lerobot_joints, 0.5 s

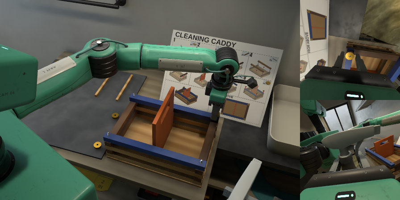R joints 72 106 -77 127 3 76 -87, 310 -321 313, -12 99 -1, 98 12 -17, 51. L joints 94 -5 -94 51 -84 89 164, 692 -105 131, 0 0 -100, -95 -32 0, 37. Torso joints 563. Base. Camera 25 -390 818, 56 49 -67, 65 -76 -2
{"right_j1.pos": 72.1, "right_j2.pos": 106.5, "right_j3.pos": -76.7, "right_j4.pos": 127.2, "right_j5.pos": 2.6, "right_j6.pos": 75.6, "right_j7.pos": -86.8, "right_grip.pos": 46, "left_j1.pos": 93.7, "left_j2.pos": -5.4, "left_j3.pos": -94.0, "left_j4.pos": 50.7, "left_j5.pos": -84.4, "left_j6.pos": 89.1, "left_j7.pos": 164.5, "left_grip.pos": 34, "t1.pos": 562.6, "forward.pos": 0.0, "left.pos": 0.0, "turn_left.pos": 0.0}

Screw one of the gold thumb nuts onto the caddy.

{"right_j1.pos": 72.1, "right_j2.pos": 106.5, "right_j3.pos": -76.6, "right_j4.pos": 127.2, "right_j5.pos": 2.6, "right_j6.pos": 75.6, "right_j7.pos": -86.5, "right_grip.pos": 42, "left_j1.pos": 93.7, "left_j2.pos": -5.4, "left_j3.pos": -94.0, "left_j4.pos": 50.8, "left_j5.pos": -84.4, "left_j6.pos": 89.1, "left_j7.pos": 164.4, "left_grip.pos": 0, "t1.pos": 562.7, "forward.pos": 0.0, "left.pos": 0.0, "turn_left.pos": 0.0}
